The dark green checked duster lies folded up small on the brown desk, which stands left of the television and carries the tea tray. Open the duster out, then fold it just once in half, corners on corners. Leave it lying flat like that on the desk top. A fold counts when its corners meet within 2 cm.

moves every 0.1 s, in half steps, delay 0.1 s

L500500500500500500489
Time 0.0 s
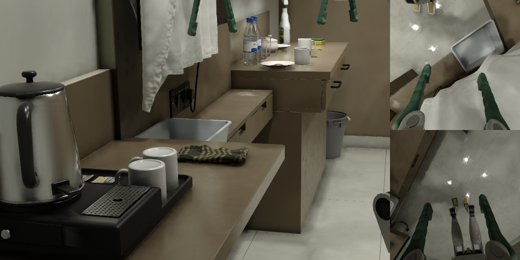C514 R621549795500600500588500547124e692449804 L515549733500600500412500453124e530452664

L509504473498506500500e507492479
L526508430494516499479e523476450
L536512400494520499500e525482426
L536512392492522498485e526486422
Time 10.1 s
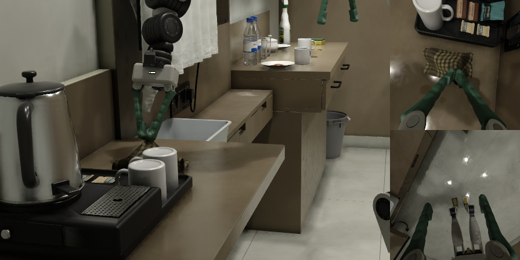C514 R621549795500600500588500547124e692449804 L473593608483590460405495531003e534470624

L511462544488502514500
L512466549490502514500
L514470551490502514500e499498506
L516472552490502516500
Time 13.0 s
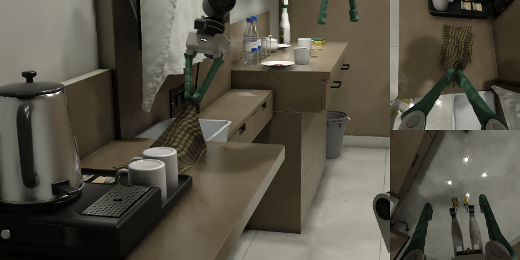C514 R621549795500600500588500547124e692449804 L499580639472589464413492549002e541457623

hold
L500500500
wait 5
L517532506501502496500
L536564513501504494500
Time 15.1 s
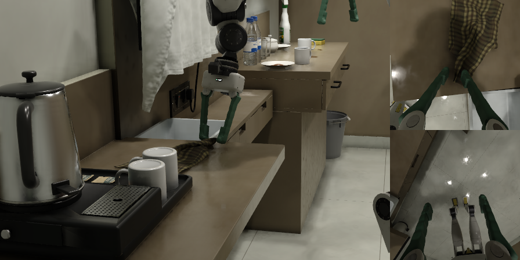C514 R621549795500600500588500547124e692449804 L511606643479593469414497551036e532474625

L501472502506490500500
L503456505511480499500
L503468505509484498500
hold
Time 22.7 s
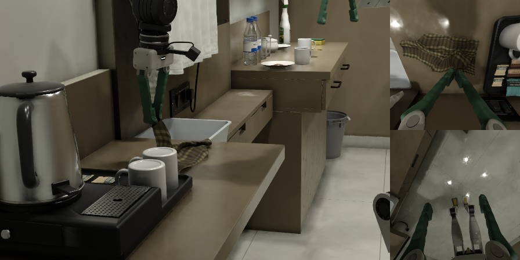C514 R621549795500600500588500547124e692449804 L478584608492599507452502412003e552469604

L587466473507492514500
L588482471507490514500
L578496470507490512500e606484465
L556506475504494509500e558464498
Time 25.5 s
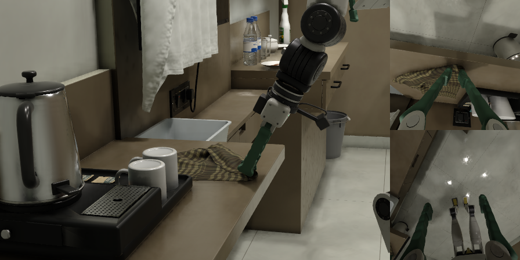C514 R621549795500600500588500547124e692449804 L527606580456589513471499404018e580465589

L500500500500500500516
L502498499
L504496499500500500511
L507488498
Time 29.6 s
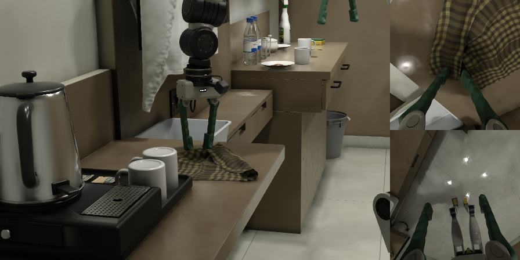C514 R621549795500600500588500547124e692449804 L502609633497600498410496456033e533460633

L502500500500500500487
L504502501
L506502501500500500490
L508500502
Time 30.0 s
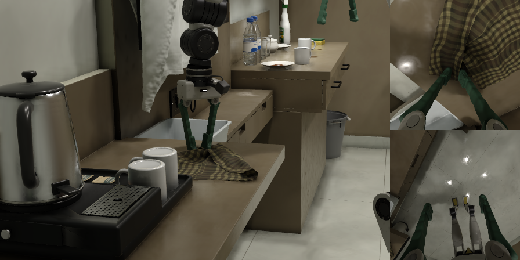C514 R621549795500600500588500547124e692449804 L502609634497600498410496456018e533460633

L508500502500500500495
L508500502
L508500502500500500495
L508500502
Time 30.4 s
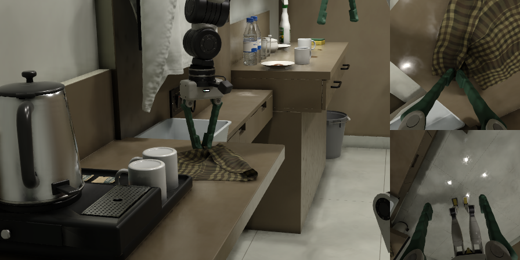C514 R621549795500600500588500547124e692449804 L504609634497600498410496456004e534460633

L508500502
L506500501
L504500501
hold
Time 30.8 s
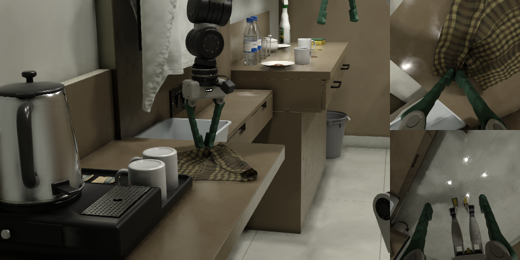C514 R621549795500600500588500547124e692449804 L506609634497600498410496456002e534459633

L502498500
L503490503
L505480503
L513464505
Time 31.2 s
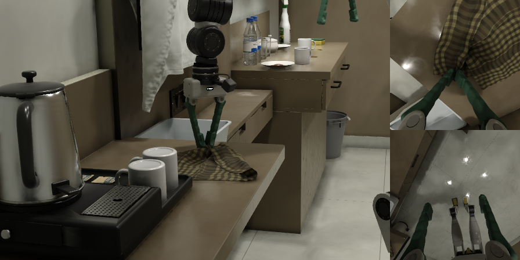C514 R621549795500600500588500547124e692449804 L506608635497600498410496456002e534458634

L518454509
L515468506
hold
hold
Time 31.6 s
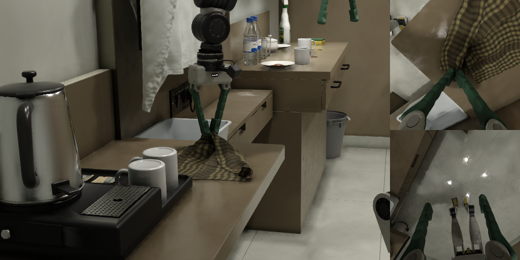C514 R621549795500600500588500547124e692449804 L509601636497600498410496456002e538451635

hold
hold
hold
L527476507503510505500
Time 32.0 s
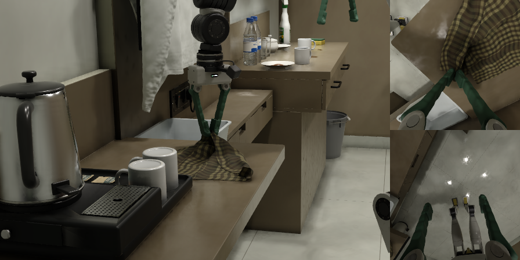C514 R621549795500600500588500547124e692449804 L509601636497600498410496456002e538451635

L555454512508520508500
L569446514510522509500
L572454510509522506500
L574468509508524508500
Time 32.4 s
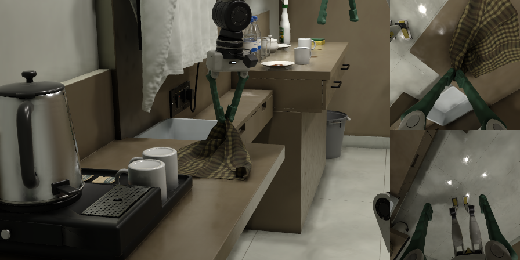C514 R621549795500600500588500547124e692449804 L520592638491600504405493468002e546442634

L578482510510526509500
L581498506512530509500
L581510504512530509500
L573522504512530511500
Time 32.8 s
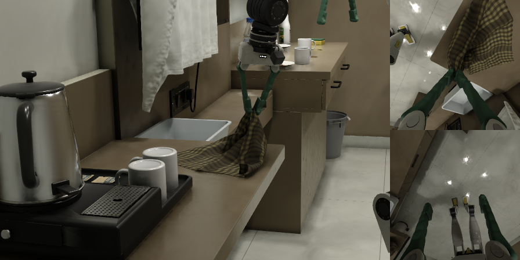C514 R621549795500600500588500547124e692449804 L538589640486598514402487488002e557437628

L563534504510530511500
L547548504508524508500
L532556504507520506500
L515560504507518506500
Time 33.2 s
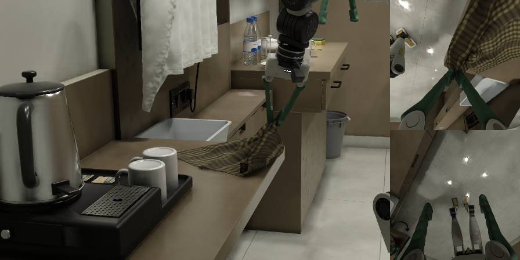C514 R621549795500600500588500547124e692449804 L550597641482595524402480505002e560446613

L507558504505516505500
L504538501501510502500
L502514500500504502500
hold
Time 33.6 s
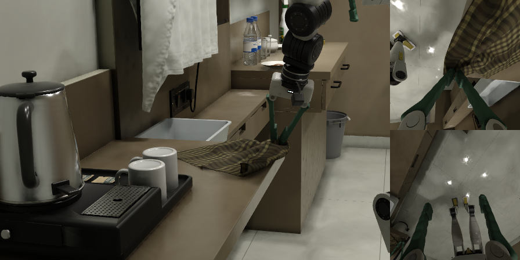C514 R621549795500600500588500547124e692449804 L551607642482594529404477514002e556460606

hold
hold
L500498498500500500516
L502498499500500500534
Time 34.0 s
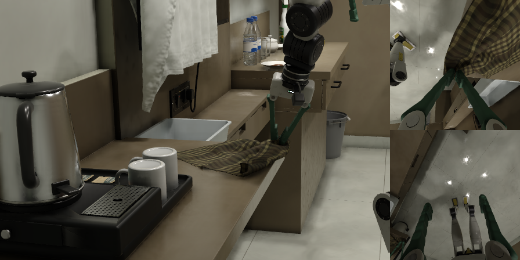C514 R621549795500600500588500547124e692449804 L552607642481594528404476514002e556460606

L504498499
L504498499500500500532
L504496499
hold
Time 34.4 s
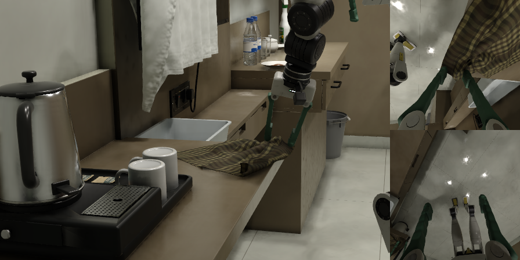C514 R621549795500600500588500547124e692449804 L552607641481594528404476514047e556460605

L502498499
hold
hold
hold
L517498492500500494500
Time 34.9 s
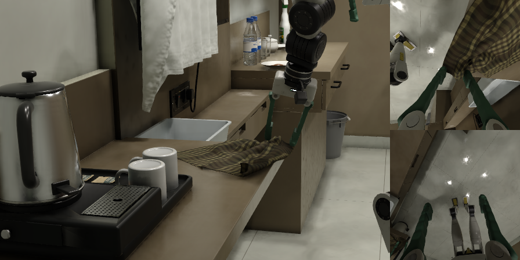C514 R621549795500600500588500547124e692449804 L553606641481594528404476514047e556459605

L535496486497500489500
L542494482495500486500
L542496482496500484500
L539498483496500484500
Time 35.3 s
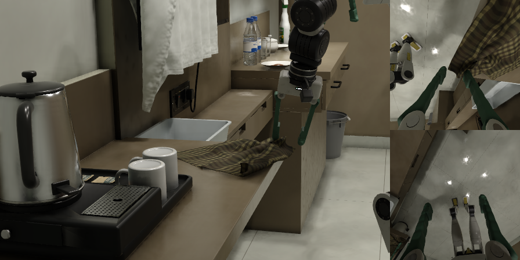C514 R621549795500600500588500547124e692449804 L559606639487596527403483515047e556457607

L536500487495500486500
L521502491498500491500
L507502496
hold
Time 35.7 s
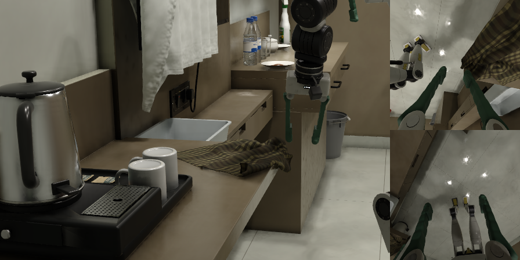C514 R621549795500600500588500547124e692449804 L566605636496597524401492515047e555456610

hold
hold
hold
hold
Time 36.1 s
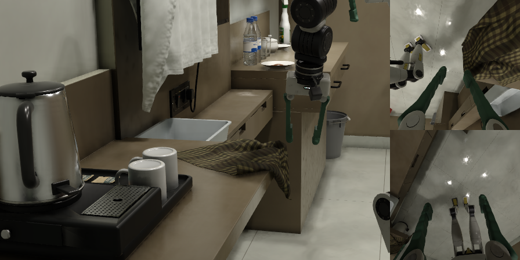C514 R621549795500600500588500547124e692449804 L566606636497597524401493515047e554456610

hold
hold
hold
hold
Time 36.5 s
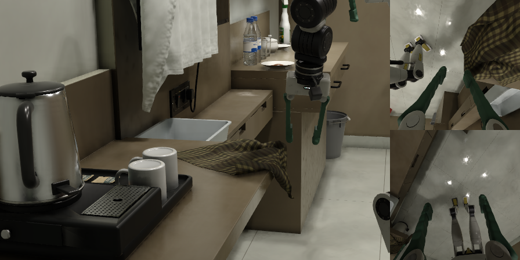C514 R621549795500600500588500547124e692449804 L566606636497597524401493515047e554456610

hold
hold
hold
hold
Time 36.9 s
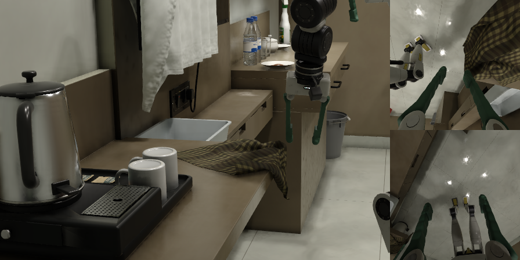C514 R621549795500600500588500547124e692449804 L566606636497597524401493515047e554456610

hold
hold
hold
hold
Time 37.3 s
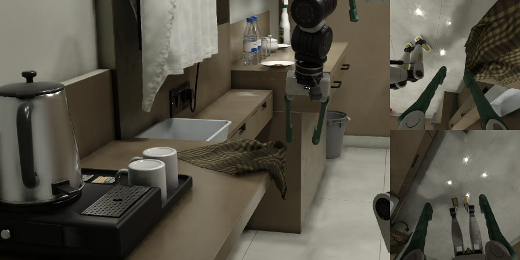C514 R621549795500600500588500547124e692449804 L566606636497597524401493515047e554456610

hold
hold
hold
hold
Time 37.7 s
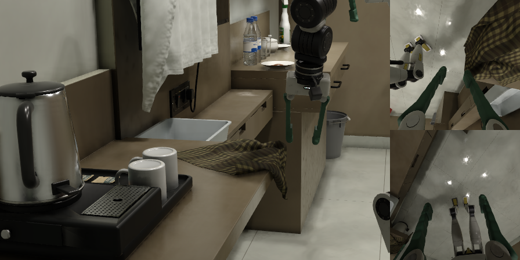C514 R621549795500600500588500547124e692449804 L566606636497597524401493515047e554456610

hold
hold
hold
hold
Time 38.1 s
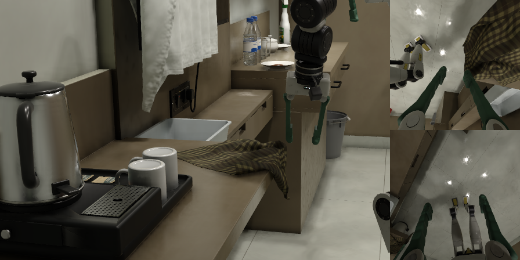C514 R621549795500600500588500547124e692449804 L566606636497597524401493515047e554456610

hold
hold
L477466494497482497497
L452434486495462495495
L436432486493452494500
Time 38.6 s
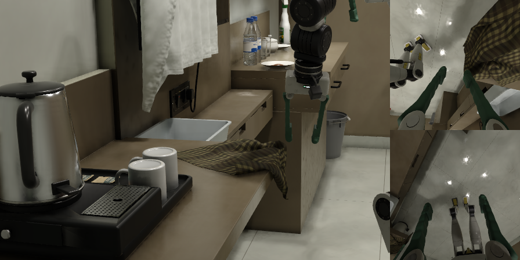C514 R621549795500600500588500547124e692449804 L564603635496597523401494510047e555452612

L424450491493450494500
L411468492494448492500e499464545
L404482494496448493496
L400494497496448493500
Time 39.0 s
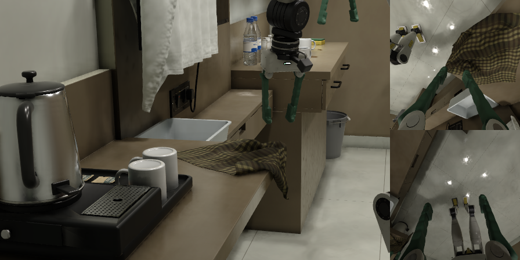C514 R621549795500600500588500547124e692449804 L548591632494598516404498473042e558438623

L397502498494448492500
L395508498493448494500
L396514496493450494496
L400520495495454495500
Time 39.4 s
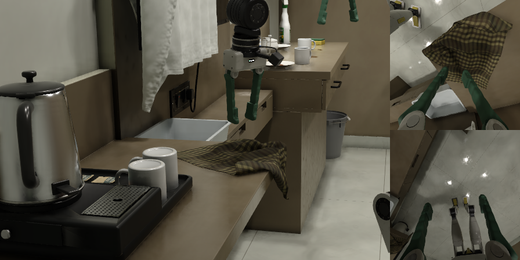C514 R621549795500600500588500547124e692449804 L526591632495599510421502439038e551440629

L403522494495454495500
L405524492493454496500
L405526492493456496497
L407528493493456494500
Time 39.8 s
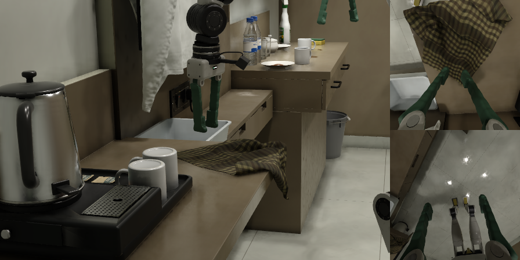C514 R621549795500600500588500547124e692449804 L504596630497600504447502415034e542449630

L415526493495458495500
L448516495496474499500
L482506497
hold
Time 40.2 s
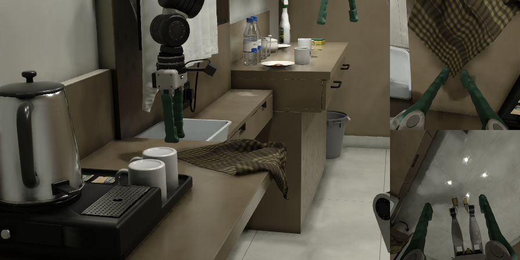C514 R621549795500600500588500547124e692449804 L487601629501600500472501404031e534461631

hold
L500522506500488500500
L499544510500476500500
L500544508500482500500
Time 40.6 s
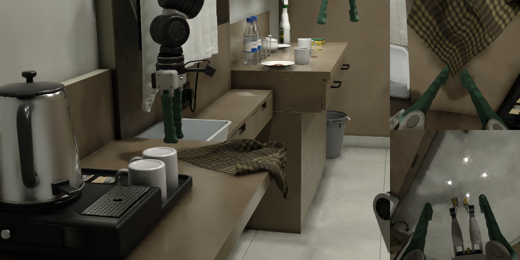C514 R621549795500600500588500547124e692449804 L487602629500600500476500403031e534462630

L501528502
L500514500
L500506500
L500502500
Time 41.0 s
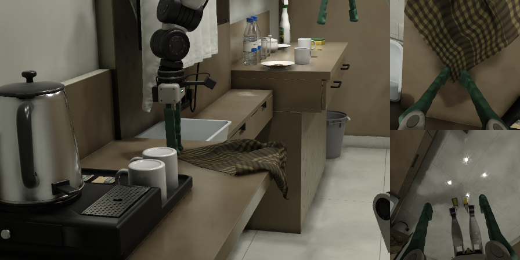C514 R621549795500600500588500547124e692449804 L487609630500600500484500401031e532468629

L500502500500500500492
hold
hold
hold
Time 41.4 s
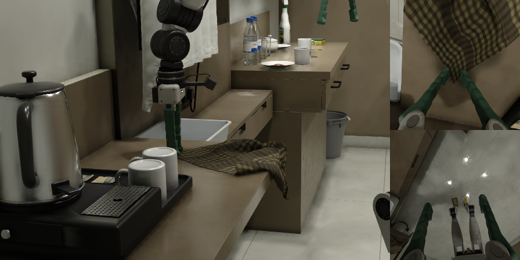C514 R621549795500600500588500547124e692449804 L487610630500600500484500401024e532468629

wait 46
L500502500500500500494
hold
hold
hold
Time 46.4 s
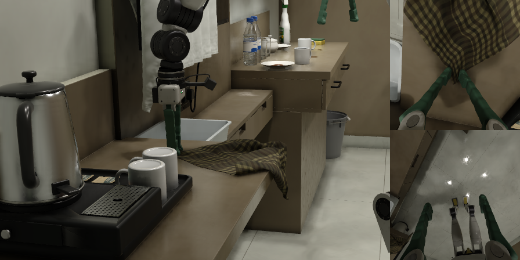C514 R621549795500600500588500547124e692449804 L487610630500600500484500401017e531468629

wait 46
L500500500500500500493
hold
L500502500
hold
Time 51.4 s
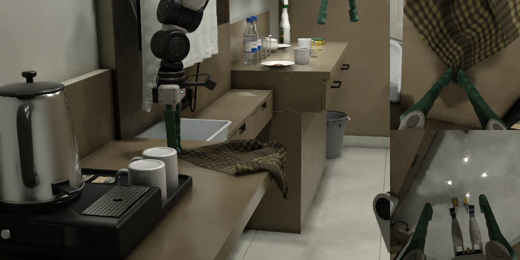C514 R621549795500600500588500547124e692449804 L487610630500600500484500401009e531468629

hold
L500500500500500500495
hold
hold
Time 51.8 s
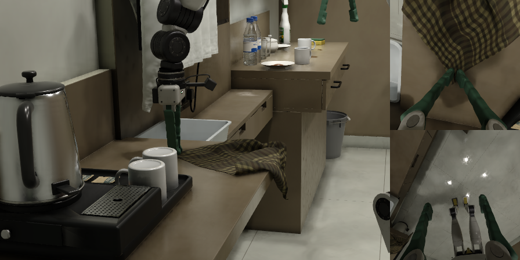C514 R621549795500600500588500547124e692449804 L487610630500600500484500401002e531468629

hold
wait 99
L500494498
L499488498
L497478495
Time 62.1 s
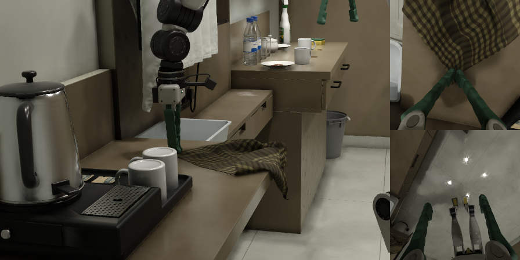C514 R621549795500600500588500547124e692449804 L487609630500600500484500401002e532468629

L499474496
L499482496
hold
L500500500
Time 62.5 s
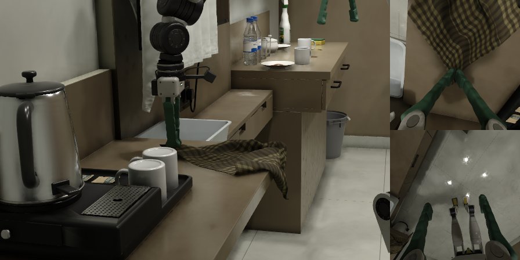C514 R621549795500600500588500547124e692449804 L487605629500600500484500401002e533465629

hold
L499498496500498500500
L491490469499492504500
L482484442497484505500
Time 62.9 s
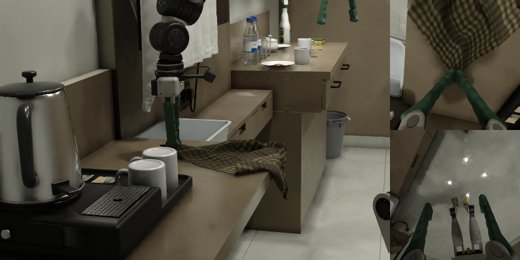C514 R621549795500600500588500547124e692449804 L487605628500600500485500401002e533465629

L477482430496482507500
L476484432496482507500
L471488435496482507500
L464492439496482507500
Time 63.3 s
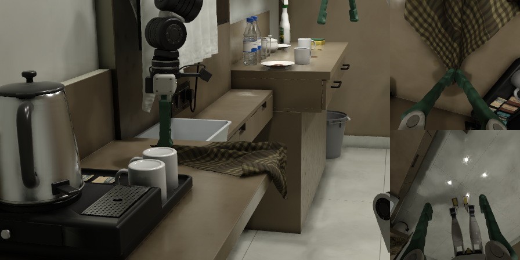C514 R621549795500600500588500547124e692449804 L482601613495600497499496400002e535464626

L461498444496482507500
L456502447496484507500
L453504451496484507500
L456506456497484505500
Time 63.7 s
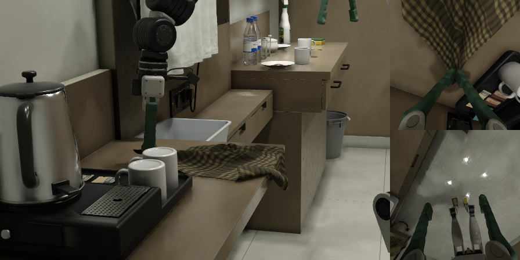C514 R621549795500600500588500547124e692449804 L473601601491599493511495401002e535468624

L472502474497490503500
L490500491
hold
L500500500
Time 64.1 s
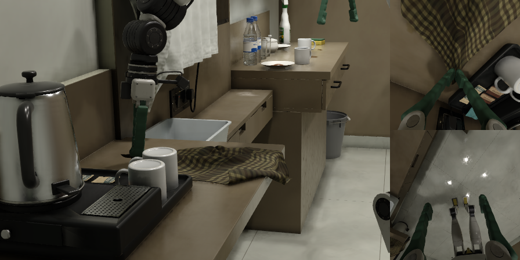C514 R621549795500600500588500547124e692449804 L468601597490599491518493402001e533473623

hold
hold
hold
hold
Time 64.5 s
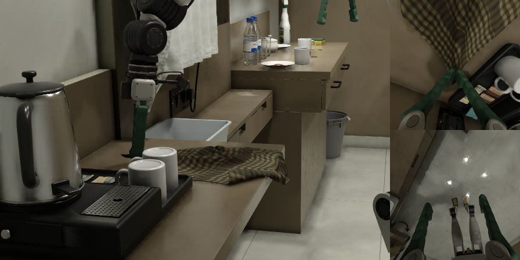C514 R621549795500600500588500547124e692449804 L468601596489599491517493402001e533473623

hold
hold
hold
hold
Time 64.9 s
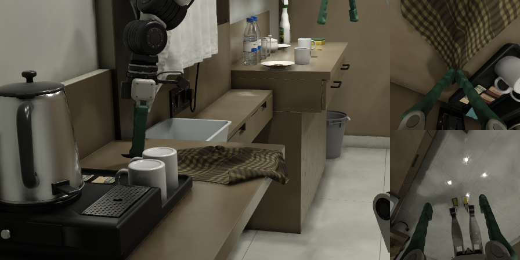C514 R621549795500600500588500547124e692449804 L468601597489599491517493402001e533473623

hold
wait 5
L467506502498502508500
L434514506495506513500
L429520513495508513500
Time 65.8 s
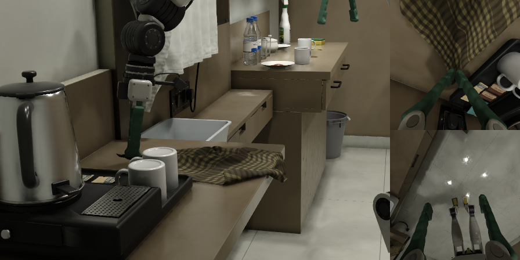C514 R621549795500600500588500547124e692449804 L463602597486598490516493402001e532474624

L436524515495506513500
L446524517495506513500
L456524518497506514500
L474516512
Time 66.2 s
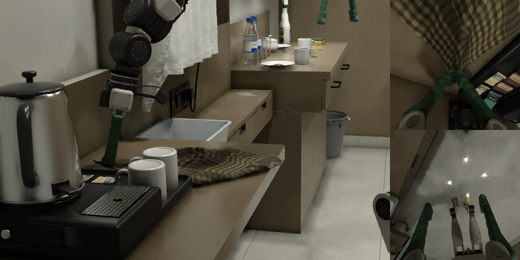C514 R621549795500600500588500547124e692449804 L450607600476596488512490401001e528483626

L490506506499500504500
L498498500
hold
hold
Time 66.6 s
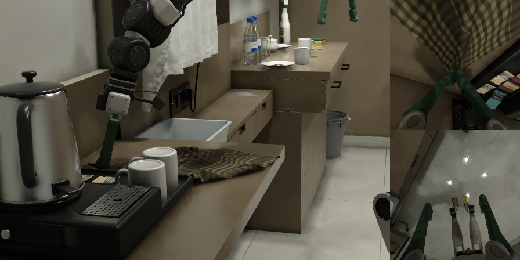C514 R621549795500600500588500547124e692449804 L448608601474596487512490401001e528486626

hold
L500500500500500500513
L500496500500500500527
L500494500
L501490502500500498525
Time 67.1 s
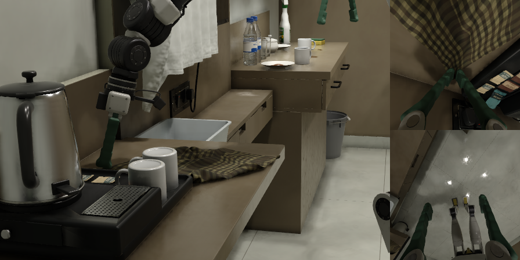C514 R621549795500600500588500547124e692449804 L448608601474596487512490401011e528485626

L510464502503496497500
L520436501503492495500e514442503
L542434498506488491500
L561452495507486489500
